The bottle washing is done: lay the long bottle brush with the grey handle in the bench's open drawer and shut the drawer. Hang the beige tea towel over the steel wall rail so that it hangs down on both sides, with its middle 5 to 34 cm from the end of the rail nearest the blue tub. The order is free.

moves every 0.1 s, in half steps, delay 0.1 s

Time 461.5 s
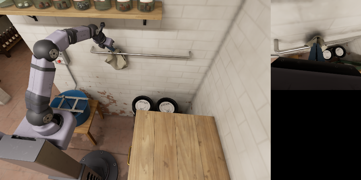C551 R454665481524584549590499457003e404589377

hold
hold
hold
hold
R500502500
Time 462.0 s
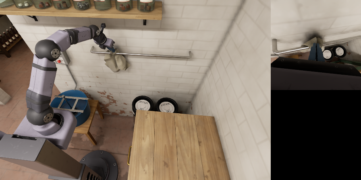C551 R454664480524583550590499457003e404588377

R501504502
hold
hold
hold
hold
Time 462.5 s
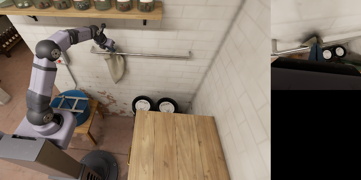C551 R454664480525583550590499457003e404589377

hold
hold
hold
hold
hold
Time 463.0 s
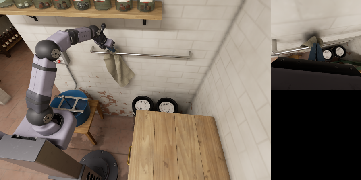C551 R454665480525583550590499457003e404589377

hold
hold
hold
hold
hold
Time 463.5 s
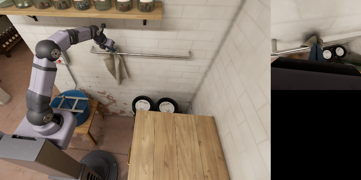C551 R454665480525583550590499457003e404589377

R498508470495502504500
R494516440492504506500
R492522416489506505500
R490526406487506506500
R491538408486506508500
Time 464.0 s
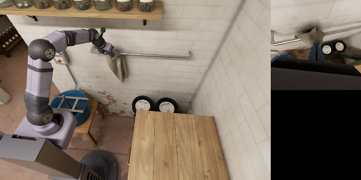C551 R452669463523588543588500453003e402583369

R494552420486506508500
R495568459489504505500
R498582496493500503500
R503588527
R506582543498498501500
